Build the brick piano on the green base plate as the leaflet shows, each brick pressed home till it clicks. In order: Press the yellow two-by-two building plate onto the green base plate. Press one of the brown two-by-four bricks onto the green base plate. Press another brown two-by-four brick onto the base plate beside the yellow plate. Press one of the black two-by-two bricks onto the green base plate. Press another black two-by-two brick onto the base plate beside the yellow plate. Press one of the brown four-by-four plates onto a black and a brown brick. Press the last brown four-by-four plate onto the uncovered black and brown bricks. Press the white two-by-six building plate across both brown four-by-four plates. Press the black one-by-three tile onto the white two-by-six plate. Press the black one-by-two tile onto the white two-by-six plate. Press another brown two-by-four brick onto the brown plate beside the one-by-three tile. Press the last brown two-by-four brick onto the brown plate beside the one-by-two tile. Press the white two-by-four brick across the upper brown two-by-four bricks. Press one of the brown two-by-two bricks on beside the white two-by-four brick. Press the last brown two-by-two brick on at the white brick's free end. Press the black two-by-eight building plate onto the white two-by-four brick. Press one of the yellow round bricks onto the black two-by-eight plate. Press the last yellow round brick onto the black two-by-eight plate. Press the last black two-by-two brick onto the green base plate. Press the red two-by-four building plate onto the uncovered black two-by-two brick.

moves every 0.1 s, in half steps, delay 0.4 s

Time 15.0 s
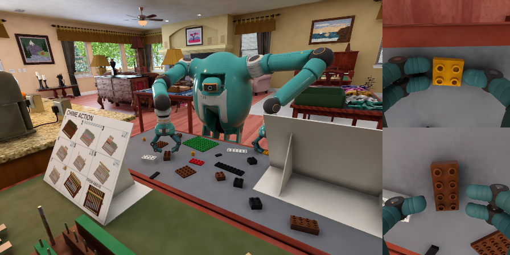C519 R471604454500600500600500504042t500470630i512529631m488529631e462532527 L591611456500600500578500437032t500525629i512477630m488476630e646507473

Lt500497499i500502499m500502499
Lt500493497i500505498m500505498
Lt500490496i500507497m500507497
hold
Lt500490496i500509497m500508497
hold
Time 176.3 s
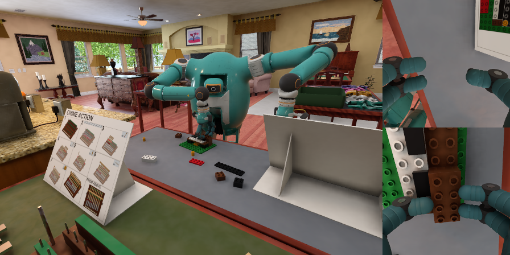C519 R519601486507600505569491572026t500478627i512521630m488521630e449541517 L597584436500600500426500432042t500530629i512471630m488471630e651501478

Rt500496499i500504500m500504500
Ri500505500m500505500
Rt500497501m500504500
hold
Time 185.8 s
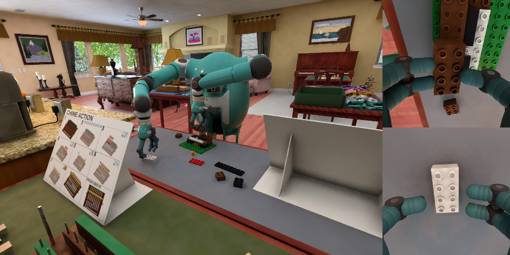C519 R450603449500600500533500594042t500470629i512529631m488529630e438533521 L510589495500600500431501427026t500523630i512481630m488481631e572514461

hold
hold
R500504500
R500510500
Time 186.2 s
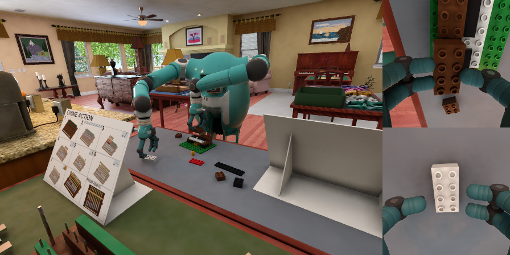C519 R450603449500600500533500594042t500470629i512529631m488529630e438533521 L509592496500600500431500427026t500523630i512481630m488481631e572515461

R500518502
R502524502
R502520502
R502514500
hold
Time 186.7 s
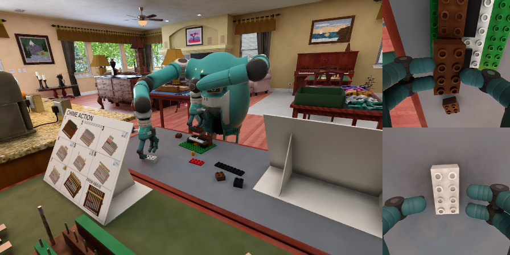C519 R450606449500600500533500594042t500470629i512529631m488529630e439534521 L509592496500600500431500427026t500523630i512481630m488481631e572515461

R500502500
Rt500505500i500495500m500496500
Rt500506500m500495500
Ri500495500
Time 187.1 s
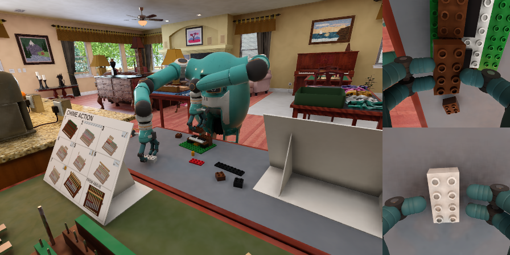C519 R451609449500600500533500594042t500470629i512529631m488529630e440536521 L509592496500600500431500427026t500523630i512481630m488481631e572515461

Rt500503500i500495500m500495500
Ri500495500m500495500
Rt500502500i500495500m500495500
Rt500498500i500499500m500495500
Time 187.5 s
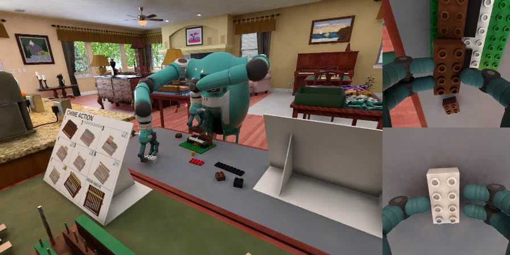C519 R451609449500600500533500594032t500475629i512524631m488524630e439535521 L509592496500600500431500427026t500523630i512481630m488481631e572515461

Rt500502498i500497498m500498499
Rt500505497i500496497m500498498
Rt500503499i500498499m500500499
Rt500503500i500497500m500498500
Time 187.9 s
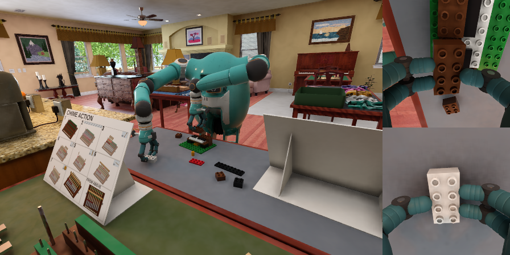C519 R451609449500600500533500594028t500476630i512521631m488520631e439535521 L509592496500600500431500427026t500523630i512481630m488481631e572515461

Rm500498500
hold
Rt500504499m500498499
hold
L500500500498500502500
L500498500495500505500
R500500500 L500496500492500508500
L500496500490502510500
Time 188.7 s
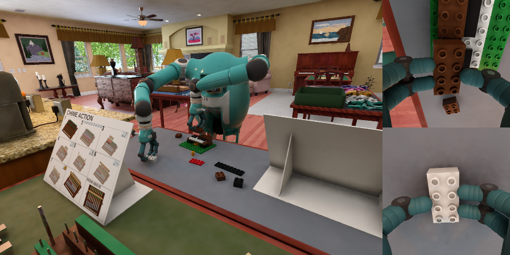C519 R451608449500600500533500594026t500477629i512519631m488519630e439535521 L509592496500600500431500427026t500523630i512481630m488481631e572515461

R500498500 L502500500489502512500
R500496500 L502504500489502512500
R500494500 L502504500490502510500
R500490500t500504498i500496498m500496499 L500502500
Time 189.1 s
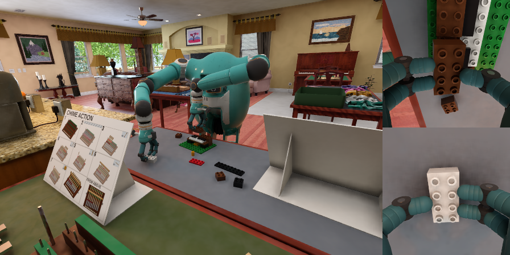C519 R451608449500600500533500594026t500477629i512520631m488519630e439535521 L509591496495600495431492428026t500523630i512481630m488481631e572514461

R500490500 L500500500500500502500
R500492500t500506498i500495498m500495499
R500492500e496488499
Rt500507497i500494498m500494498
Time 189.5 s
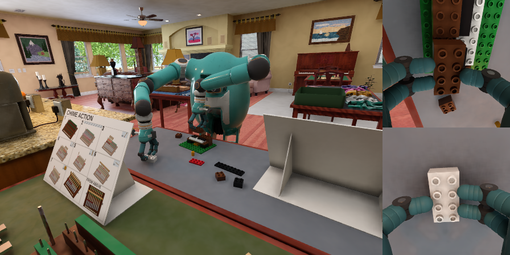C519 R451607449500600500533500594025t500477629i512519631m488520630e439535521 L509592496488598488431483430026t500523630i512481630m488481631e573514460

Lt500489493i500506498
Rt500509496i500493497m500493497
hold
L500502500
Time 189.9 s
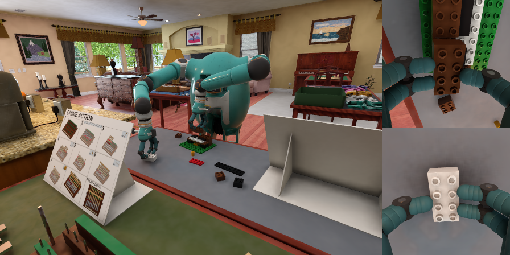C519 R451605449500600500533500594025t500477630i512519631m488519631e438533521 L509592496487598488431483430026t500523630i512481630m488481631e574514460

Rt500510495i500491497m500492497 L498506502498498502500
L497508503
Rt500511494i500491496m500491496 L499510506
L500512502500498500500
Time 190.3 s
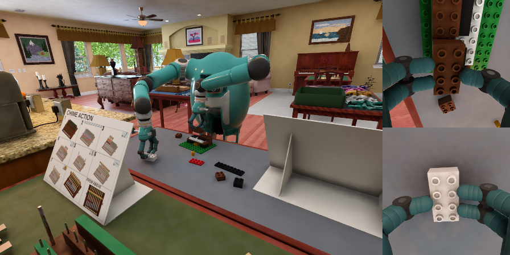C519 R451605449500600500533500594025t500477630i512519631m488519631e438533521 L509592496487598488431483430026t500523629i512480631m488480631e574514460

L500512500
L500512500
L500510500
L498510498
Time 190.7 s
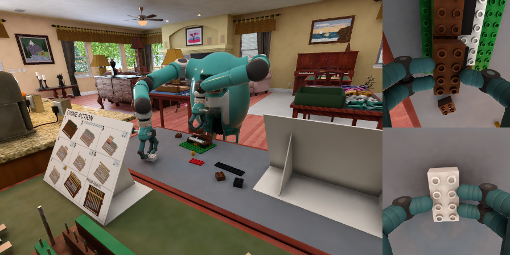C519 R451605449500600500533500594025t500477630i512519631m488519631e438533521 L508594496487598487432481429026t500523629i512480631m488480631e572516461

L498510498
L500510498
L500510498
L500510498
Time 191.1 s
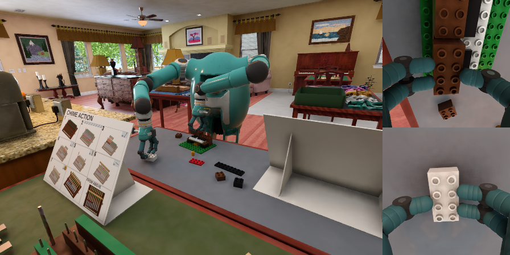C519 R451605449500600500533500594025t500477630i512519631m488519631e438533521 L508596496487598487432482429026t500523629i512480631m488480631e572518461

L500508500
L500506500
hold
hold
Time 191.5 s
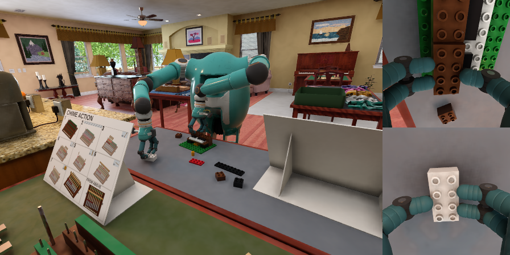C519 R451605449500600500533500594025t500477630i512519631m488519631e438533521 L508598496487598487432482429026t500523629i512480631m488480631e572519461

L500512500t500487493i500509497m500510496
L500518500503500497500t500483490i500513495m500513494
L500524500i500513495m500514494e493508503
L500526500503500497500t500482489i500513494
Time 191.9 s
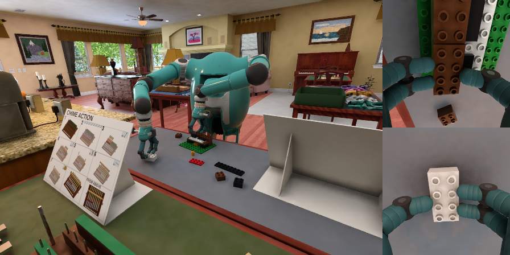C519 R451605449500600500533500594025t500477630i512519631m488519631e438533521 L508599496487598487432482429026t500523629i512480631m488480631e572519461

L500526500503500497500t500483491i500514493m500515493
L500528498503500497500
L500528498
hold
